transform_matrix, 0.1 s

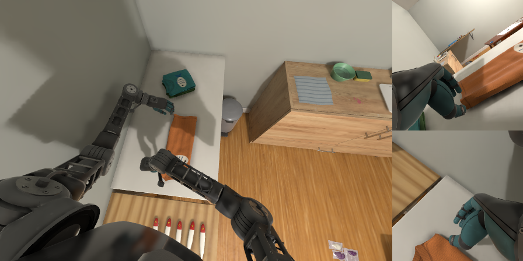R 186 252 65, 4 -10 -99, -37 92 -11, 27, tips 15 26 124, 21 68 125, 4 68 125, -13 68 122. L 485 361 69, 13 -33 -93, -35 86 -36, 27, tips 15 -26 124, 21 -68 125, 4 -68 125, -12 -69 122. Base. Camera 209 26 834, 32 17 -93, 47 -88 0
right matrix: -0.927 -0.372 0.043 0.186 -0.375 0.921 -0.103 0.252 -0.002 -0.112 -0.994 0.065; gripper: 0.027; thumb: 0.015 0.026 0.124; index: 0.021 0.068 0.125; middle: 0.004 0.068 0.125; ring: -0.013 0.068 0.122
left matrix: -0.927 -0.354 0.127 0.485 -0.376 0.864 -0.334 0.361 0.008 -0.357 -0.934 0.069; gripper: 0.027; thumb: 0.015 -0.026 0.124; index: 0.021 -0.068 0.125; middle: 0.004 -0.068 0.125; ring: -0.012 -0.069 0.122
base: 0.000 0.000 0.000

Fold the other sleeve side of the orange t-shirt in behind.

right matrix: -0.927 -0.374 0.028 0.186 -0.375 0.925 -0.065 0.253 -0.002 -0.071 -0.997 0.078
left matrix: -0.926 -0.363 0.098 0.484 -0.376 0.888 -0.263 0.364 0.008 -0.281 -0.960 0.080
